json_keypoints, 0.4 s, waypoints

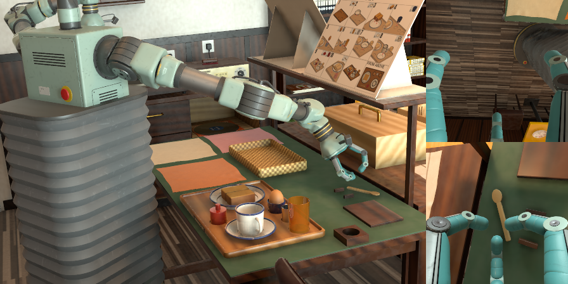R 474 -694 49, 15 -58 -80, -52 64 -56, 26, tips 0 -22 132, 18 10 132, -18 10 132. L 392 343 389, 0 0 -100, 0 -100 0, 142, tips 0 82 147, 71 -41 147, -71 -41 147. Base. Camera -1070 -1406 702, 74 60 -30, 62 -78 -6
{"right": {"points": [455.8, -624.3, 145.1, 486.1, -708.7, 62.2, 461.9, -679.3, 36.2], "thumb": [0.0, -22.2, 132.2], "index": [17.9, 10.4, 131.8], "middle": [-17.6, 10.0, 131.9]}, "left": {"points": [392.6, 343.1, 508.9, 392.4, 261.9, 389.0, 392.4, 424.0, 388.8], "thumb": [0.0, 82.0, 146.6], "index": [71.1, -41.1, 146.5], "middle": [-71.1, -41.0, 146.5]}, "base": [0.0, 0.0, 0.000]}

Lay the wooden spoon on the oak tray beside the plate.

{"right": {"points": [466.8, -627.3, 133.5, 480.2, -711.1, 45.6, 471.7, -673.6, 20.5], "thumb": [0.0, -21.1, 132.5], "index": [17.2, 10.6, 132.2], "middle": [-17.2, 10.3, 132.3]}, "left": {"points": [392.8, 342.8, 508.9, 392.6, 261.7, 388.9, 392.5, 423.8, 388.9]}, "base": [0.2, 0.2, 0.000]}
